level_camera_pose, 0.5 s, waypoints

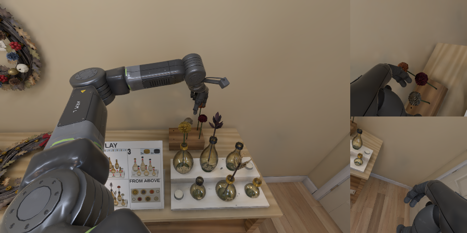R 533 229 -98, 0 100 0, 30 0 95, 43, tips 15 18 124, 24 76 126, 7 76 125, -10 40 66, -21 39 60. L 105 354 537, -7 100 -1, -47 -4 -88, 63, tips 15 -8 124, 24 -86 125, 6 -86 125, -10 -40 66, -21 -39 60. Base. Head 43 37. Camera 1494, 0 60 80, 100 0 0
R633557226500600500530500595043t500500500i500500500m500500500r500500500l500500500 L526589384493600499453496412063t500500500i500500500m500500500r500500500l500500500 B500500500 E500500

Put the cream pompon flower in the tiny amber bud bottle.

Rt500501500i500499500l500500499 L518613403500600500453500412063
